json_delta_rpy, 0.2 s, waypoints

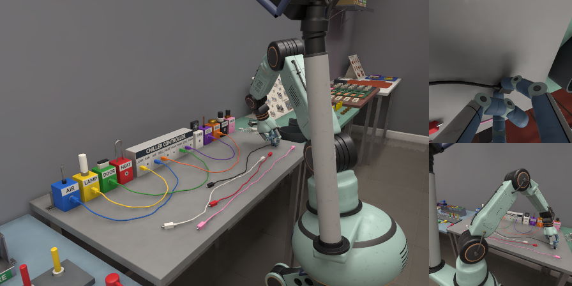R 322 -408 832, -25 -34 -91, -53 -73 42, 19, tips 0 28 103, 12 3 144, -12 3 144. Base. Camera -253 933 1354, 53 -77 -34, -82 -57 1

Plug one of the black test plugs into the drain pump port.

{"arm": {"position": {"x": 1.7, "y": 0.1, "z": 9.5}, "rotation": {"roll": 0.0, "pitch": 0.0, "yaw": 2.0}, "grip": 0.03, "thumb": {"thumb_x": 0.0, "thumb_y": 0.1, "thumb_z": -0.1}, "index": {"index_x": -12.9, "index_y": -1.5, "index_z": -5.8}, "middle": {"middle_x": 11.1, "middle_y": -0.1, "middle_z": -4.9}}}
